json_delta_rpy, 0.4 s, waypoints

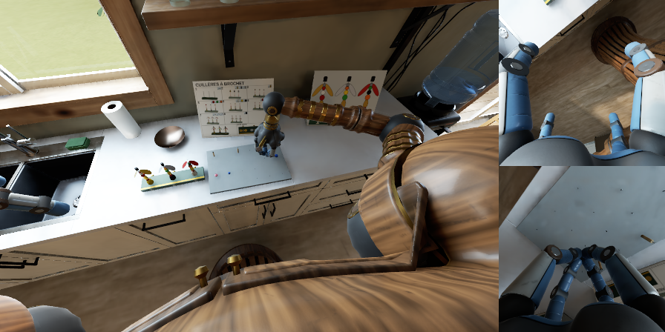R 563 -260 85, 0 0 -100, 100 1 0, 5, tips 0 -12 178, 12 0 178, 0 12 178, -12 0 178. L 265 359 485, 0 0 -100, 15 -99 0, 195, tips 0 110 179, 110 0 179, 0 -110 179, -110 0 179. Base. Camera 101 -21 750, 52 -17 -84, -30 -95 0

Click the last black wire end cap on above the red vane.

{"right": {"position": {"x": 9.6, "y": 145.3, "z": 51.7}, "rotation": {"roll": -0.3, "pitch": 0.1, "yaw": 8.3}, "grip": 0.00, "thumb": {"thumb_x": 0.0, "thumb_y": 22.7, "thumb_z": -15.9}, "index": {"index_x": -34.0, "index_y": 0.0, "index_z": -26.0}, "middle": {"middle_x": -0.2, "middle_y": -34.0, "middle_z": -26.0}, "ring": {"ring_x": 32.8, "ring_y": -0.2, "ring_z": -25.8}}, "left": {"position": {"x": 0.5, "y": 1.1, "z": -0.3}, "rotation": {"roll": -0.1, "pitch": 0.0, "yaw": 0.0}, "ring": {"ring_x": -0.1, "ring_y": 0.0, "ring_z": 0.0}}}
